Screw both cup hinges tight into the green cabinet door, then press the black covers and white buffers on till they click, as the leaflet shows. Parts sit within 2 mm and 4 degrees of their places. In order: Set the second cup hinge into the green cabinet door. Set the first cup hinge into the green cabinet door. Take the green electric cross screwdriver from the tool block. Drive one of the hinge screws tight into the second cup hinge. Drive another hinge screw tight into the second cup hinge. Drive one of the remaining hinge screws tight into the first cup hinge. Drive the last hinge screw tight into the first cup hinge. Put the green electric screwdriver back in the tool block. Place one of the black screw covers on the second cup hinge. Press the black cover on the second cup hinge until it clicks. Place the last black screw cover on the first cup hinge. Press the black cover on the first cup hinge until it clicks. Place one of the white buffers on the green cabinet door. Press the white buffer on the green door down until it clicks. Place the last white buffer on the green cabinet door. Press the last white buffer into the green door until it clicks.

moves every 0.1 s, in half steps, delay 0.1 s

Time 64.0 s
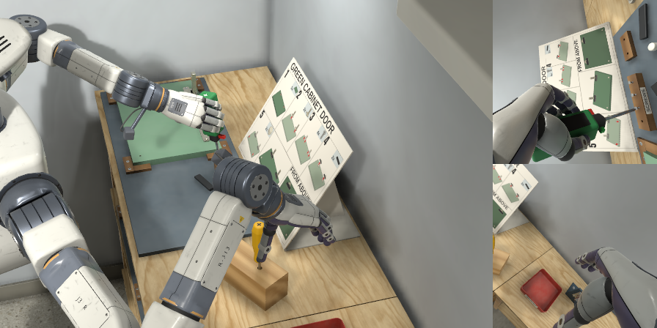C537 R521742512500600500586500551096t515488623i521606624m504606625r487607622l472604602e462741443 L479782662553563556423509563036t518480624i520428626m504430625r488432622l472434609e366740694

Lt497466488
hold
hold
L500500500
L502500500
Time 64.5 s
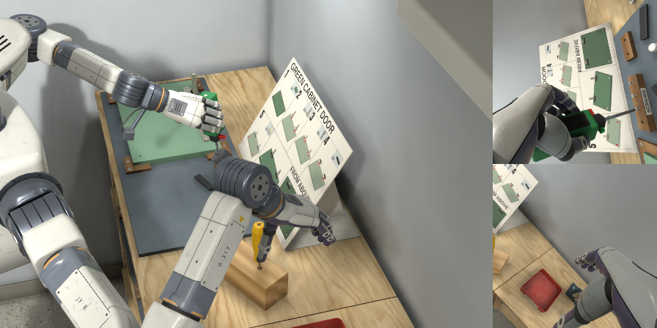C537 R521742512500600500586500551096t515488623i521606624m504606625r487607622l472604602e463741443 L479782661553563556423510563036t517480624i520428626m504430625r488432622l472433609e366740694

L502502500
hold
L500502500
L500502500
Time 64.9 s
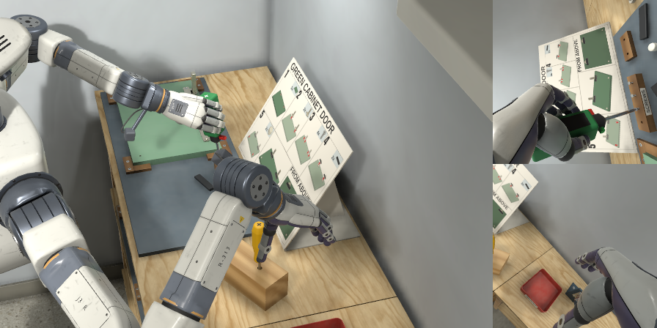C537 R521742512500600500586500551096t515488623i521606624m504606625r487607622l472604602e462741443 L479783662553563556423510563036t517480624i520428626m504430625r488432622l472433609e366740694

L500504500
hold
hold
hold
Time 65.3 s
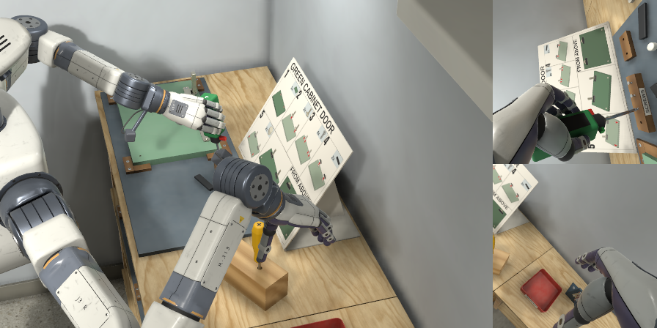C537 R521742512500600500586500551096t515488623i521606624m504606625r487607622l472604602e462741443 L479783662553563556423510563036t517480624i520428626m504430625r488432622l472433609e366740694

hold
L500500498
hold
hold
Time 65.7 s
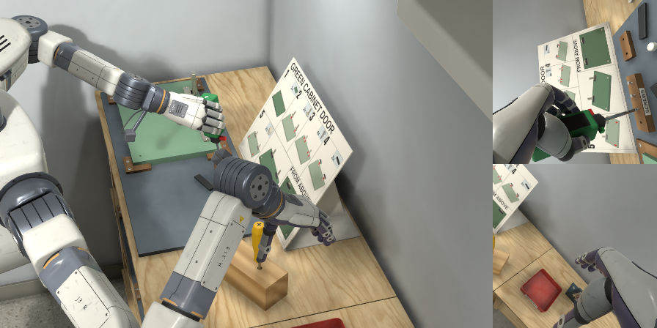C537 R521742512500600500586500551096t515488623i521606624m504606625r487607622l472604602e463741443 L479783662553563556423510563036t517480624i520428626m504430625r488432622l472433609e366741694

L500500498
L500498498
L500496498
L498492500
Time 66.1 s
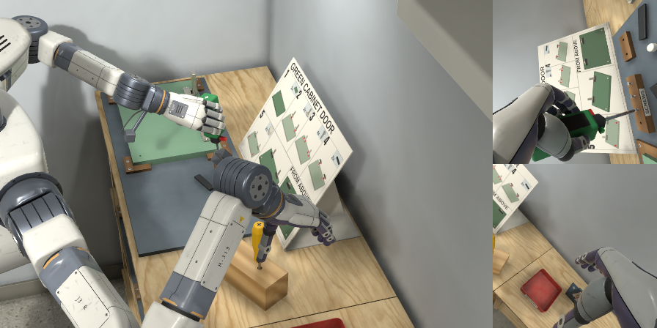C537 R521742512500600500586500551096t515488623i521606624m504606625r487607622l472604602e463741443 L479783661553563556423510563036t517480624i520428626m504430625r488432622l472433609e366741694

L498488500
L496484501
L496478501
L496474501
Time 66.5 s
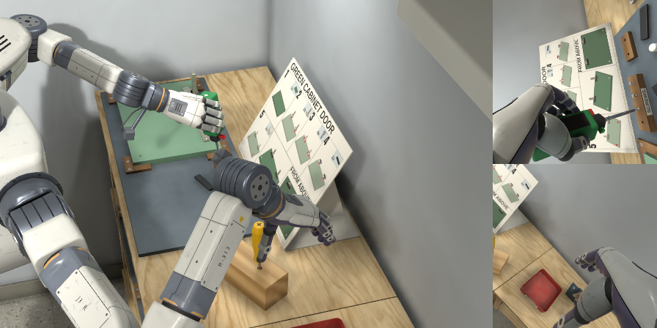C537 R521742512500600500586500551096t515488623i521606624m504606625r487607622l472604602e462741443 L479781661553563556423510563036t517480624i520428626m504430625r488432622l472433609e366739694

L496478501
L498488498
hold
hold
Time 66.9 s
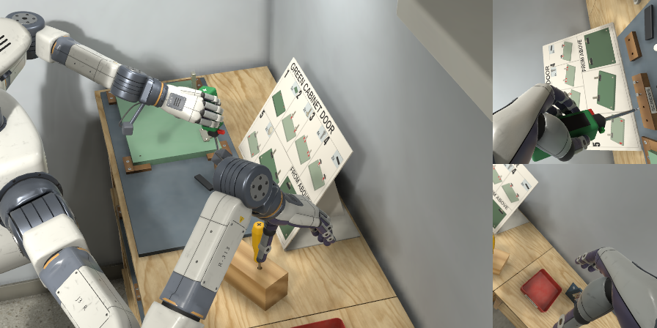C537 R521742512500600500586500551096t515488623i521606624m504606625r487607622l472604602e462741443 L478778661553563556423510563036t517480624i520428626m504430625r488432622l472433609e365738694

hold
L498478511
L494460525
Re500498500 L487444555502502502500e460454504
L478444577501504504500
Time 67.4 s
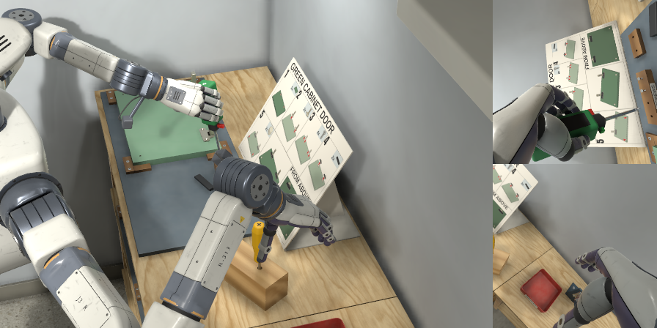C537 R521742512500600500586500551096t515488623i521606624m504606625r487607622l472604602e462741443 L477773666553564556423509563036t517480624i520428626m504430625r488432622l472433609e362734694

L475444595501504506500
L474450602501502506500
L475454607503502506500
L475460607503502506500
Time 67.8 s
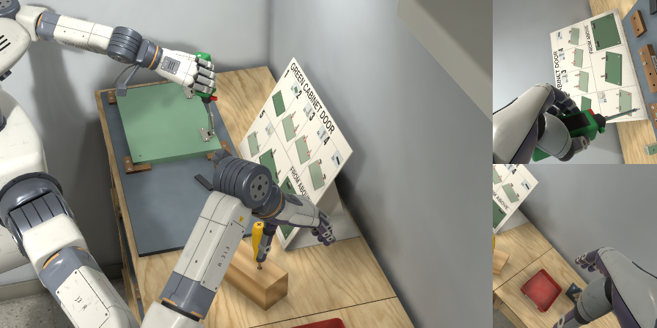C537 R521742512500600500586500551096t515488623i521606624m504606625r487607622l472604602e462741443 L473763685552565555424506565036t517480624i520428626m504430625r488432622l472433609e351726694

L473464608501504506500
L473468608501504504500
L472474612503504504500
L474482612503502506500
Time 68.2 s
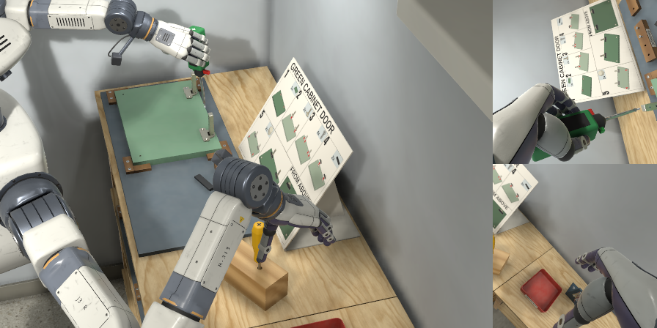C537 R521742512500600500586500551096t515488623i521606624m504606625r487607622l472604602e462741443 L468758704551566555425504566036t517480624i520428626m504430625r488432622l472433609e346725694

L472490612503502506500e500500500
L473496610503504506500
L473508610503504506500
L475522605
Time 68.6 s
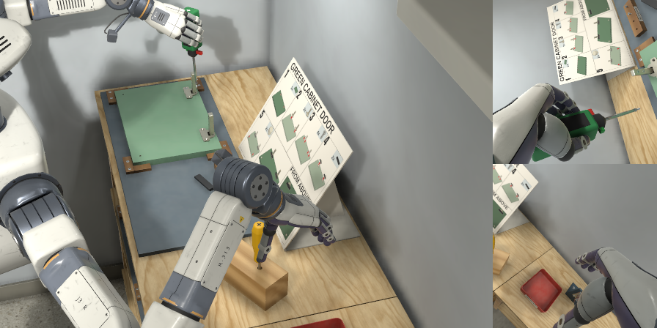C537 R521742512500600500586500551096t515488623i521606624m504606625r487607622l472604602e462741443 L463756725550567555426500568036t517480624i520428626m504430625r488432622l472433609e345726693

L475548597503502506500
L479564584503502506500
L485576559503502506500
L490574538503502504500e519524503
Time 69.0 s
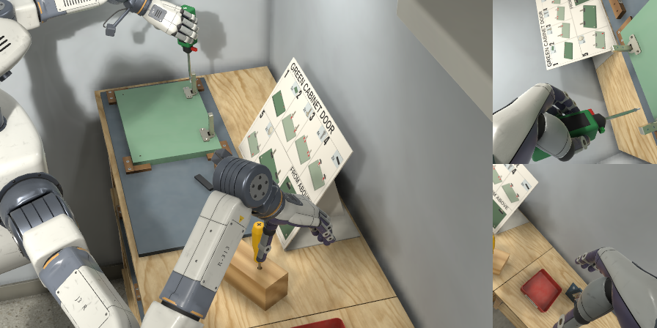C537 R521742512500600500586500551096t515488623i521606624m504606625r487607622l472604602e462740443 L459766744549568554428497569036t517480624i520428626m504430625r488432622l472433609e349730694

L495564517e512516502
L497546507502500502500
L498524500502500502500
L500508498
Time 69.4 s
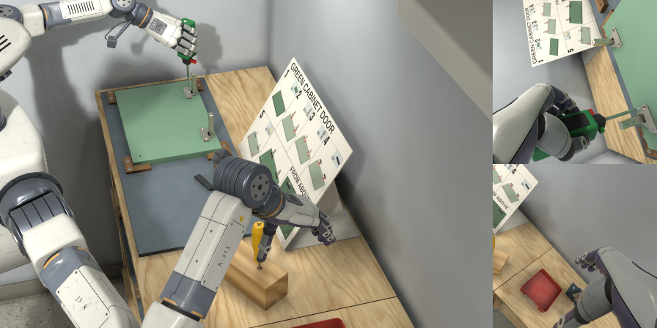C537 R521742512500600500586500551096t515488623i521606624m504606625r487607622l472604602e462741443 L458778747548569555428495570036t517480624i520428626m504430625r488432622l472433609e352734695

hold
L500498498
hold
L500502498
L500506500
L500510500
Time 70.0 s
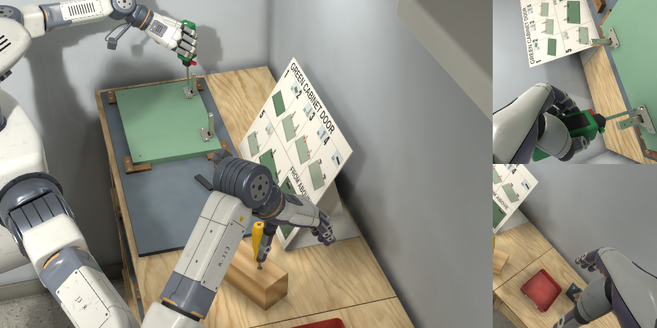C537 R521742512500600500586500551096t515488623i521606624m504606625r487607622l472604602e462741443 L458779747548569555428494570036t517480624i520428626m504430625r488432622l472433609e352734694

L500512500
L500512500
L498512498
L498514498
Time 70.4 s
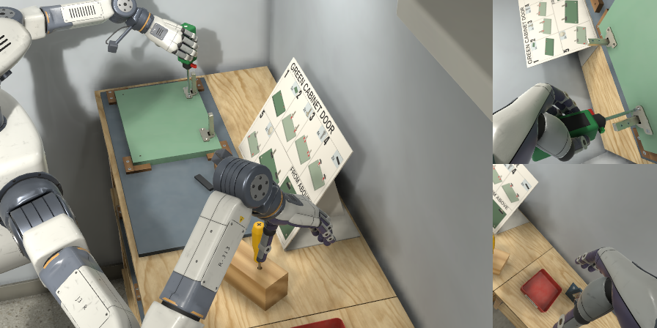C537 R521742512500600500586500551096t515488623i521606624m504606625r487607622l472604602e462741443 L458781747548569555428494570036t517480624i520428626m504430625r488432622l472433609e353735695

L498514498
L500514500
L500516500t500466488m500508498r500504499
L500518500
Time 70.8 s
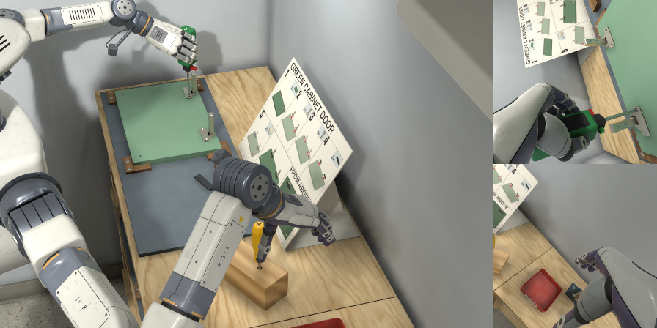C537 R521741512500600500586500551096t515488623i521606624m504606625r487607622l472604602e462741443 L458783747548568555428495570036t516480624i520428626m504430625r488431622l471433609e353736694

L498520502
L498524502
L498530502
L498534502
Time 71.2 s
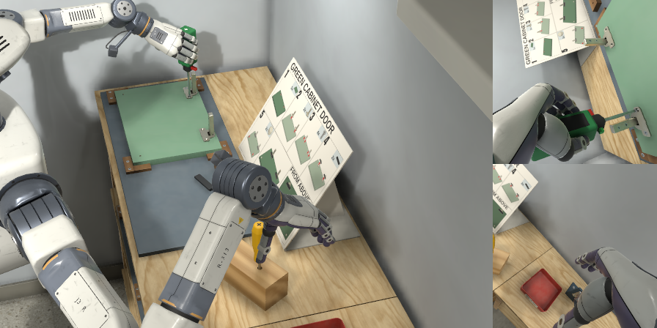C537 R521742511500600500586500551096t515488623i521606624m504606625r487607622l472604602e462741443 L458783747549568556428495569036t516480624i519428626m504430626r487431622l471433609e353737694

L499538504
L499542504497502505500t503467490i501520495m501510497r501505498l502502500
L499544506
L497544505
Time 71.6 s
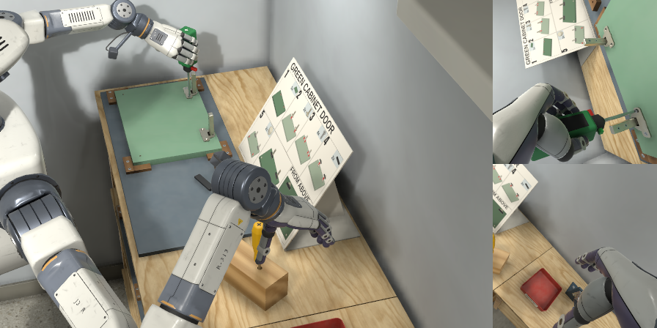C537 R521742511500600500586500551096t515488623i521606624m504606625r487607622l472604602e462741443 L458784747549567556428495569036t515480624i519429626m503430626r487431622l471432609e353738694

L497544507
L497544507
L499544508
L499544506t504465489i501520494m501510497r500504499
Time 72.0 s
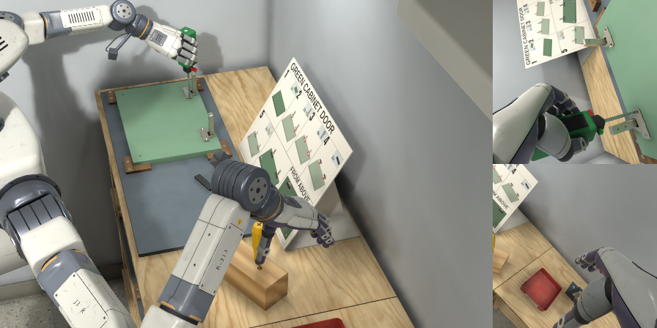C537 R521742511500600500586500551096t515488623i521606624m504606625r487607622l472604602e462741443 L458784746549567556428496569036t514481624i519429625m504430625r487431621l471432609e353738694

L499544506
L497544507
Lt504464488i501521494
Lt504463488
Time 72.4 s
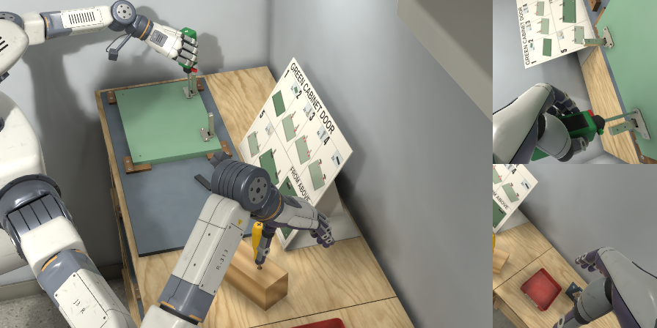C537 R521742511500600500586500551096t515488623i521606624m504606625r487607622l472604602e462741443 L458785746549567556428496569036t514481624i519429625m504430625r487431621l471432609e353738694

hold
hold
Lt502462487i501524493m501512496r501505499l502502500
Lt502461486i501525492
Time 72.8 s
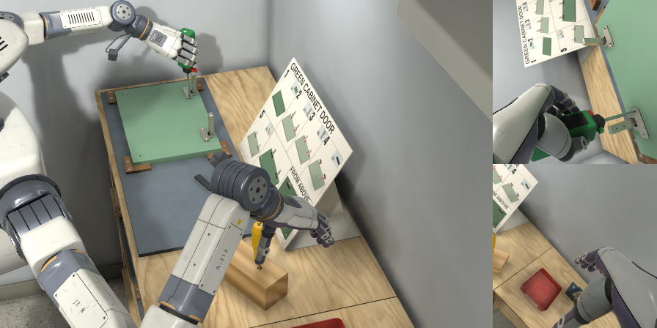C537 R520741511500600500586500551096t515488623i521606624m504606625r487607622l472604602e462741443 L458785747549567556427495568036t517479623i519427626m503430626r487432621l471433609e352738694

Ll501502500
L501534504r501505499l501503499
L501522504
L501508504
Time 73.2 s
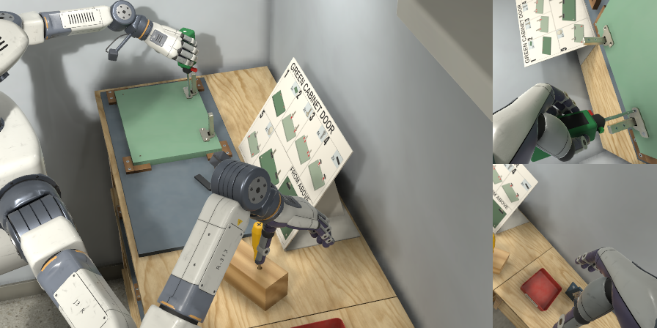C537 R520741511500600500586500551096t515488623i521606624m504606625r487607622l472604602e462741443 L458785747548567556427495568035t518479623i519428626m503430626r487432622l471434609e352738694

L501496504
L502480498e502484502
L504464487498500500500t500463487i500523493
L512448464500496500500
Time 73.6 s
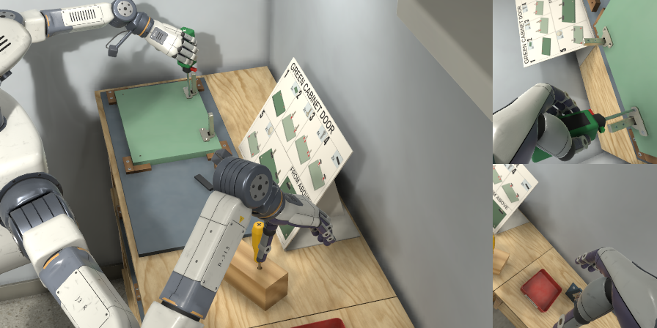C537 R521742512500600500586500551096t515488623i521606624m504606625r487607622l472604602e462741443 L458784747547569555428494569035t519480624i521428626m504430626r488432622l472434609e353736694

L522442434500490500500t499466489i500520494m500510497l500501500
L528442410500488500500t499467490m500509497
L532446400500486498500t499469490i500519495e483456497
L534452397500486498500t499469491i500518495m501508497r500503499
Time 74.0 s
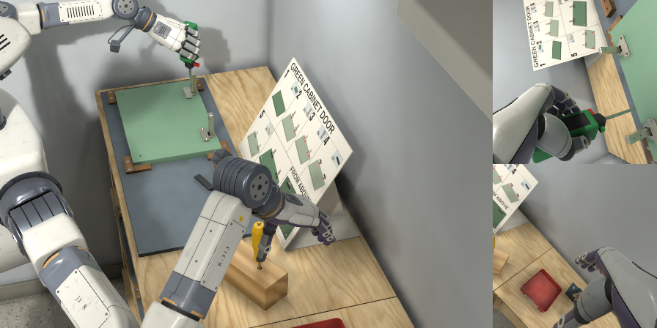C537 R521741512500600500586500551096t515488623i521606624m504606625r487607622l472604602e462741443 L462773734544569558424494565036t519480624i521429626m504431626r488433622l472434609e349728694

L536456395500486500500
L537460391500484500500
L537464389500484500500t499468490l499500500
L537468389500484500500
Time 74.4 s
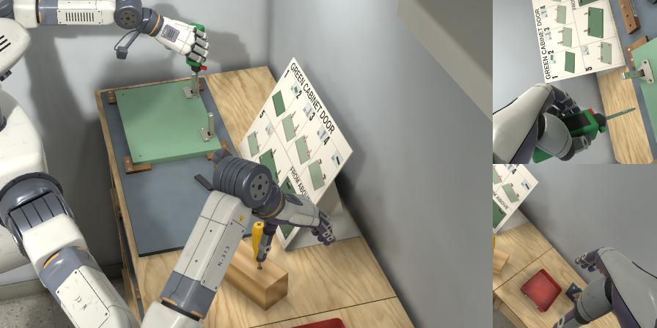C537 R521741512500600500586500551096t515488623i521606624m504606625r487607622l472604602e462740443 L468765717539569561419494558036t519481624i521429626m505431625r488433621l472434609e350723694

L537470389500484500500e548470496
L537476389500484498500t499467489i499519495l500501500
L537480389500484498500
L538488386500486500500t500466489m500509497
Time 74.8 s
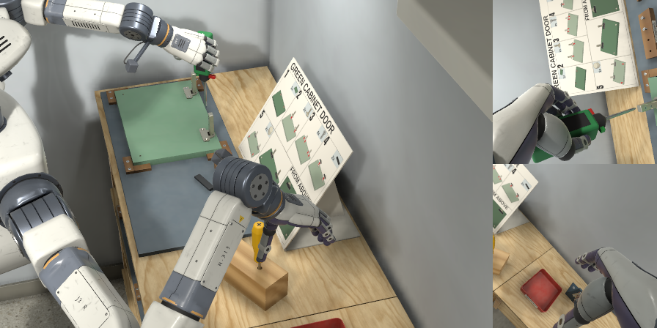C537 R521742512500600500586500551096t515488623i521606624m504606625r487607622l472604602e462740443 L474760696532569565413494549036t519480624i521429626m505430625r488432622l472434609e358718693

L538494386500486500500
L538506386500486500500e596478478
L536516387500484500500e605484471
L536532395500484500500e608492464
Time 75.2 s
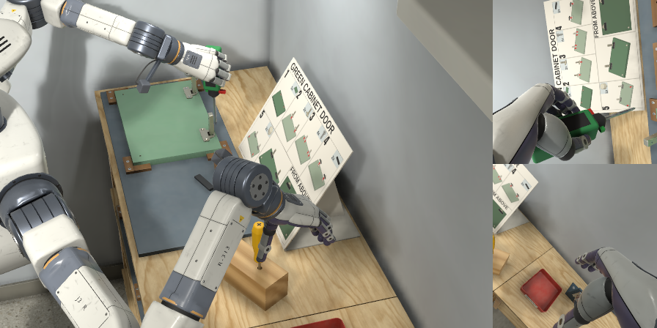C537 R521741512500600500586500551096t515488623i521606624m504606625r487607622l472604602e462740443 L482759672525569568408494540036t519480624i520428626m504430625r488433621l472434609e380713689

L533552401500484500500e603508463
L526568423500486500500
L518578446500488500500
L509572470500490500500
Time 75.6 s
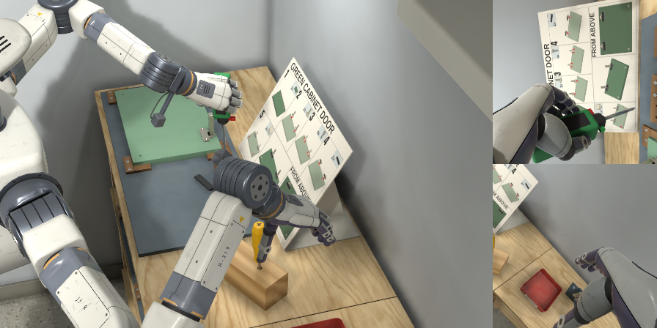C537 R521742512500600500586500551096t515488623i521606624m504606625r487607622l472604602e462740443 L487768656519569570405494531036t519480624i520428626m504430625r488433621l472434609e394715683

L504556487500492500500
L501534496
hold
Lt499467489i500519495m500508497l501500500
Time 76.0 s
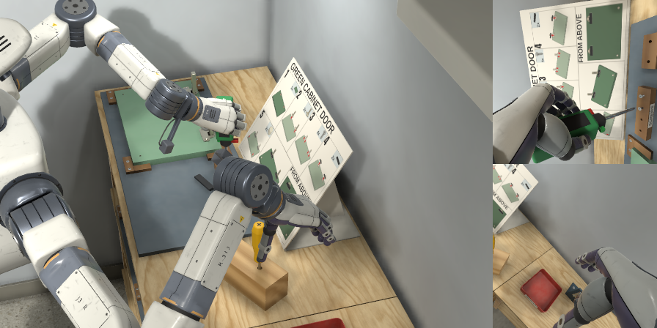C537 R521742512500600500586500551096t515488623i521606624m504606625r487607622l472604602e462740443 L489780652515569571403494525036t519480624i520428626m504430625r488433621l472434609e402722681

hold
hold
L500500500502494500500
L500502500502488502500
L502504498503484504500e524496484
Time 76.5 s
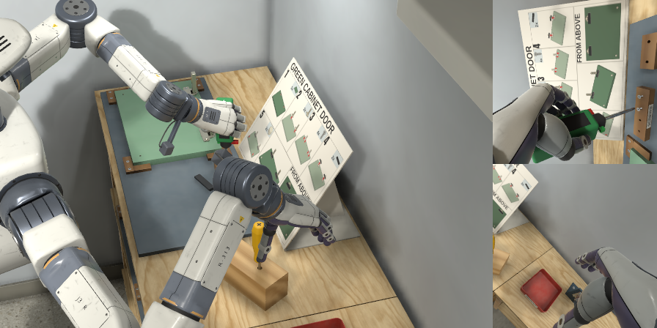C537 R521742512500600500586500551096t515488623i521606624m504606625r487607622l472604602e462741443 L489780652514569571403494525036t519480624i520428626m504430625r488432621l472434609e402722681

L504502497503484504500
L504502499502486502500
L502502500500490502500
hold
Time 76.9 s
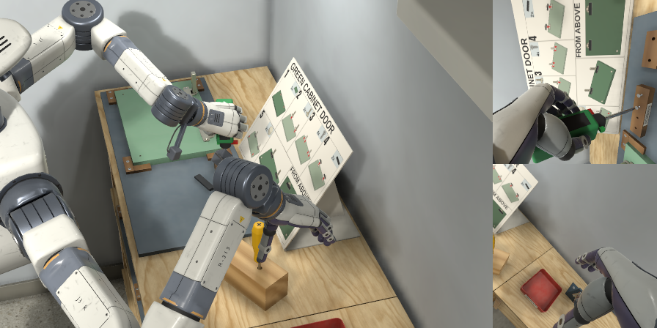C537 R521742512500600500586500551096t515488623i521606624m504606625r487607622l472604602e462740443 L489781652505568573401492514036t519480624i520428626m504430625r488432621l472434609e407722677

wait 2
Lt499466489l499501500
hold
L500500500
hold
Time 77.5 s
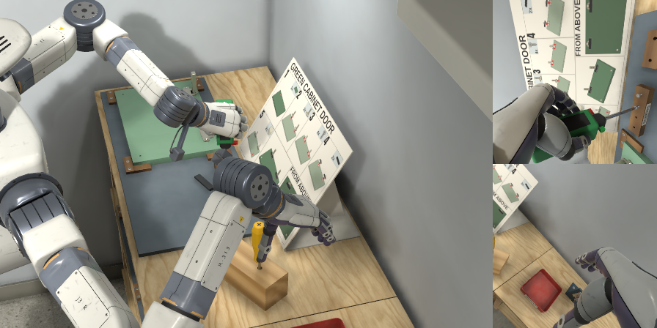C537 R521742512500600500586500551096t515488623i521606624m504606625r487607622l472604602e462741443 L489781652503568573401492513036t519480624i520428626m504430625r488432621l472434609e407722677

L502502500
L502502500
L500504500
hold
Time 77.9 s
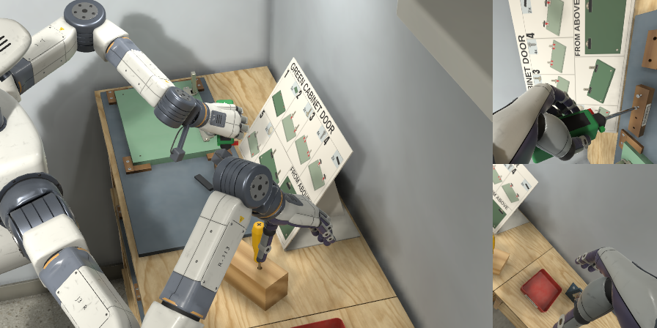C537 R521742512500600500586500551096t515488623i521606624m504606625r487607622l472604602e462741443 L489782652503568573401492513036t519480624i520428626m504430625r488432621l471434609e407722677

L498504500
hold
L500502498
hold
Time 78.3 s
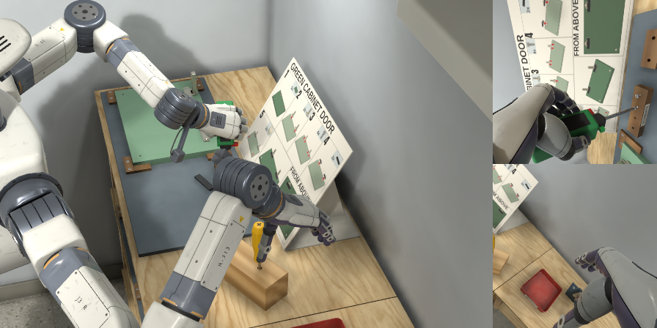C537 R521742512500600500586500551096t515488623i521606624m504606625r487607622l472604602e462741443 L489783652504568573401492513036t519480624i520428626m504430625r488432621l471434609e407723677

hold
hold
L500496500
L500492500
